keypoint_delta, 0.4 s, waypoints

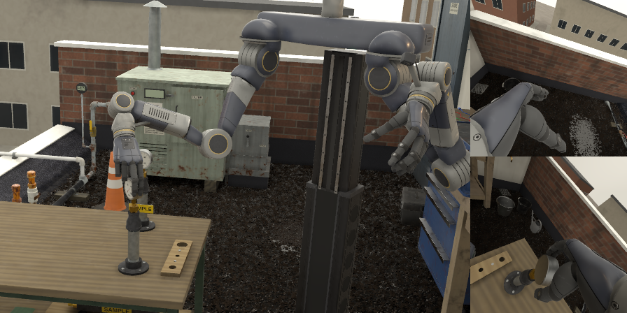R -256 546 1509, 0 100 -1, 36 -1 -93, 75, tips 15 2 124, 24 92 126, 7 92 126, -10 40 66, -22 40 59. L 332 314 1176, -75 66 -8, -27 -20 94, 96, tips 15 12 123, 21 -106 124, 4 -106 125, -13 -107 122, -28 -104 102. Base. Camera 803, 2 28 96, 100 -5 0

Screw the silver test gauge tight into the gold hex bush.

R501500500466500487531501515t500500500i500500500m500500500r500500500l500500500 L500500500500500500500500501 B500500500
